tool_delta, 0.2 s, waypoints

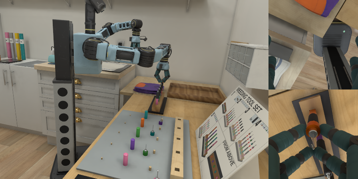R 212 319 1285, 0 100 0, 87 0 -49, 14, tips 18 -15 131, 19 15 131, -19 7 128, -19 -7 128. L 15 167 1511, 0 100 0, 21 0 -98, 112, tips 19 66 131, 19 -66 131, -19 -66 131, -19 66 131. Base. Camera 466, 2 29 96, 100 -6 0

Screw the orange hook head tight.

R503489501500500578486t500506498i500491497m500500499r500500499 L500500500 B500500500
